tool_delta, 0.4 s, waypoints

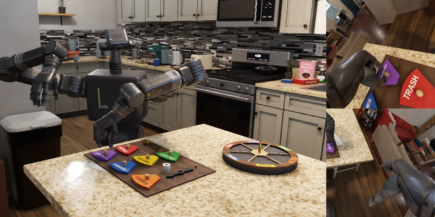R -466 291 1329, 0 100 0, -20 0 -98, 96, tips 15 -12 123, 21 106 124, 4 106 125, -13 107 122, -28 104 102. L -215 429 1183, 0 100 0, 100 0 2, 14, tips 15 -26 124, 15 -67 126, 6 -44 74, -10 -40 66, -22 -39 60. Base. Camera 484, 0 23 97, 100 -1 0

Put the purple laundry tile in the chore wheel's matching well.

R500500500500500500500 L499500526500500500501t500499500i499499500m500500500r500500500l501500500 B500500500
